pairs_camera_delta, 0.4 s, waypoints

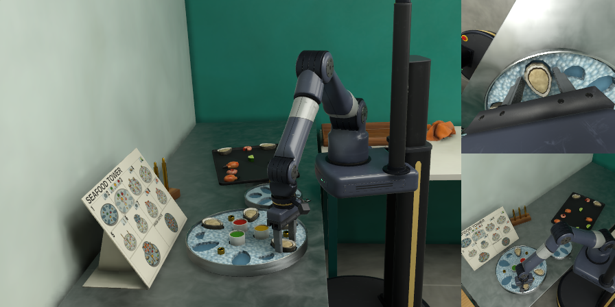R 158 258 1461, 7 95 32, -62 29 -73, 61. Base. Camera 761, -7 -95 -32

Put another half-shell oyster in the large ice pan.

position x=+0 y=-11 z=-3 rotation rx=+0.1 ry=-0.1 rz=+0.0 | base forward=+0 left=+0 turn_left=+0.0
